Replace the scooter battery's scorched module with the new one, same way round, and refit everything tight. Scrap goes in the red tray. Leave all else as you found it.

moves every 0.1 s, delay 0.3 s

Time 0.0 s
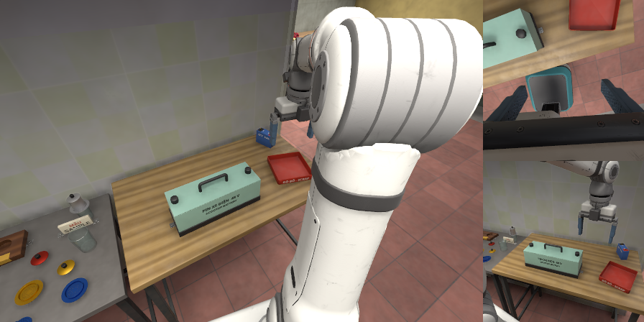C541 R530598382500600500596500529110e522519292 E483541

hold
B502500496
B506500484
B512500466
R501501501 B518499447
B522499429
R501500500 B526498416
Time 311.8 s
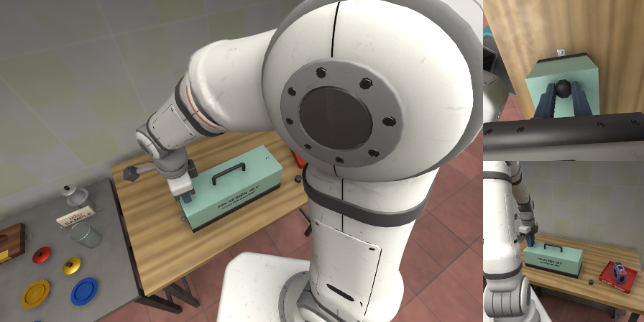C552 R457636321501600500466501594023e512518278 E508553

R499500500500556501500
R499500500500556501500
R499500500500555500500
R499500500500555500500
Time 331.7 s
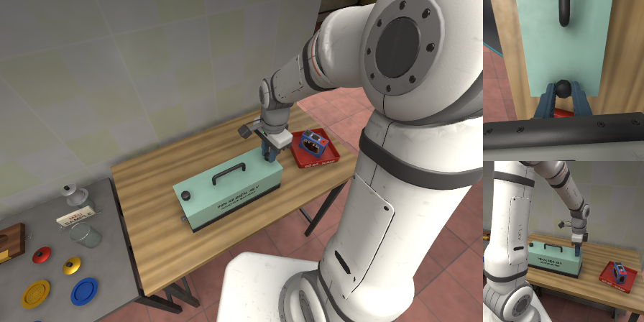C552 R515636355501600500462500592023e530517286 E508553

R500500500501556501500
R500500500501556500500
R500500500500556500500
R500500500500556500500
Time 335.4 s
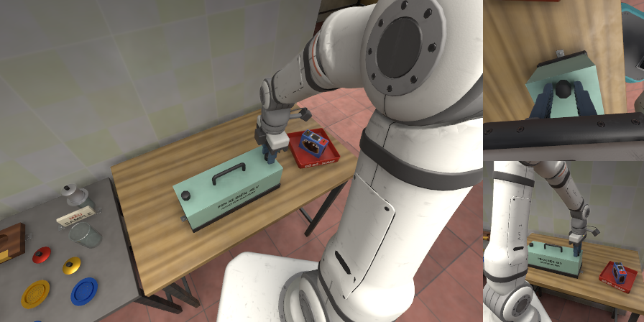C552 R515636355500600500550500413031e530517286 E508553

R500500500499446500500
R500499500500447499500
R500500500500447499500
R500500499500446500500
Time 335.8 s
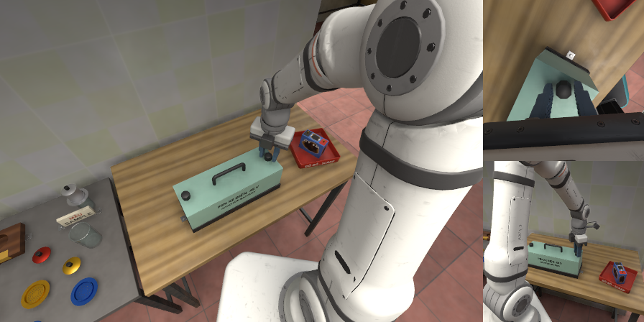C552 R514636355499600500594501466031e530517286 E508553

R500500500500446500500
R500500500500447500500
R500500500500447499500
R501500500500446499500
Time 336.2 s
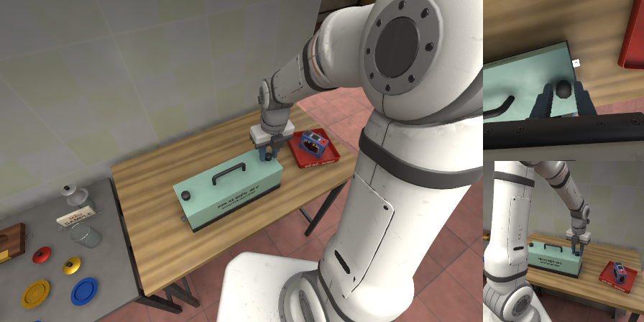C552 R514636355500600500590500544031e530517287 E508553

R500499500500446500500
R500499500500446500500
R500500500500447500500
R500500500500447499500
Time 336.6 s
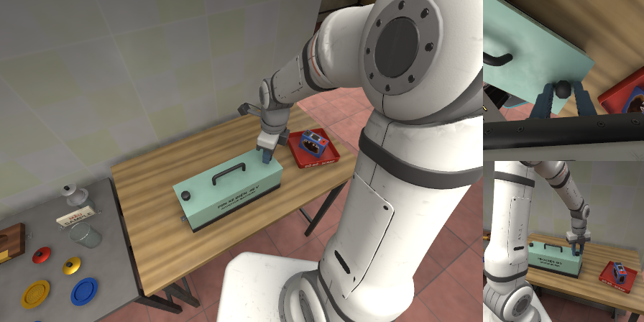C552 R515636355500600500531500595031e530517287 E508553

R500500500500446499500
R500500500500446500500
R500500500500447500500
R500500500500450500500
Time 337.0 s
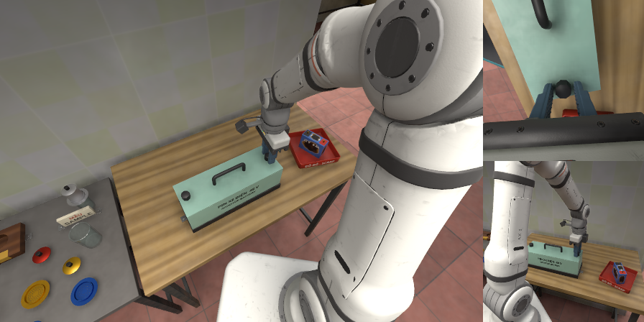C552 R515636355501600500445500584031e530517286 E508553

R500499500500468500500
hold
hold
R500500500500500500492
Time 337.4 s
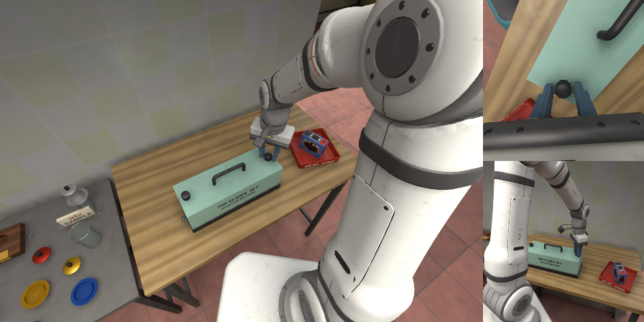C552 R514636355500600500405500531031e530517286 E508553

hold
hold
R500500500500500500492
hold
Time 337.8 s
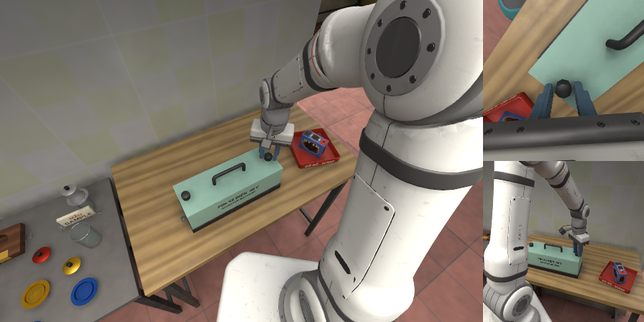C552 R515636355500600500402500521031e530517286 E508553

hold
R500500500500504500500
R500500500500523500500
R500500500500542500500
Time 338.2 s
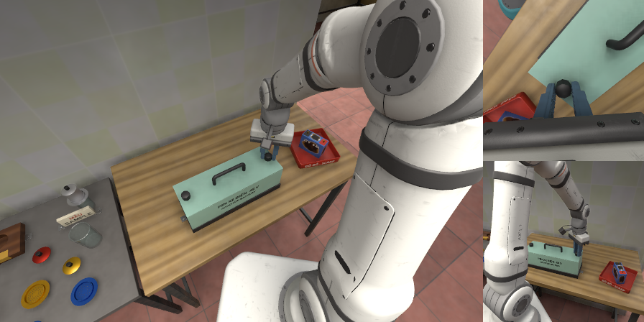C552 R515636355500600500402500521023e530517286 E508553

R500500500500551500500
R500500500500553500500
R500500500500554500500
R500500500500554500500
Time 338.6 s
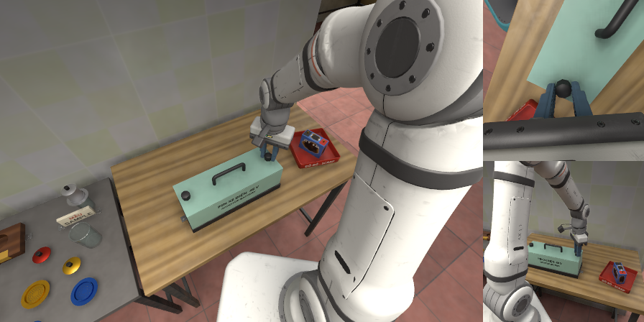C552 R515636355500600500414500551023e530517286 E508553

R500500500500554500500
R499500500501554501500
R499500500501554501500
R499500500500554500500
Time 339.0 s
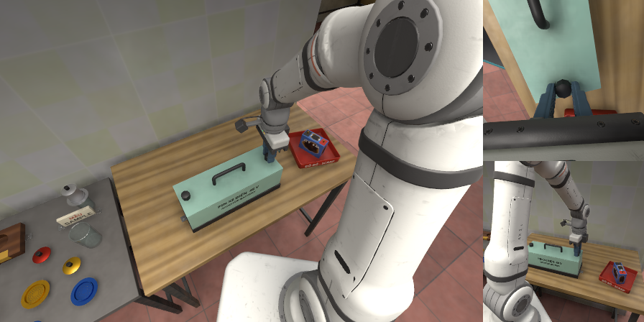C552 R515636355501600499476501597023e530517287 E508553

R499500500500553500500
R500500501501553500500
R500500501501554500500
R500500501501554500500
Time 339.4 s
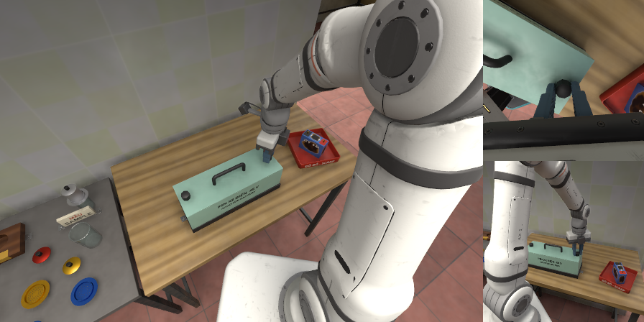C552 R515636355500600499553500585023e530517287 E508553

R500500501501554500500
R500500501501554500500
R500500501501554500500
R500500501501553500500
